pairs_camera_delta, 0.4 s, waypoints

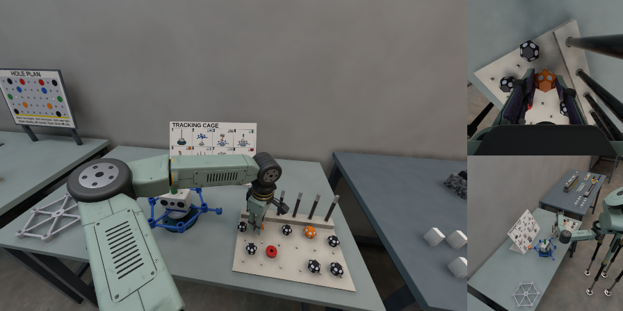R 87 239 608, 0 83 55, 57 -46 68, 37. Base. Camera 581, 0 -83 -55

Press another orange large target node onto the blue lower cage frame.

position x=-52 y=-48 z=-40 rotation rx=-0.3 ry=-3.2 rz=-2.2 grip=-37
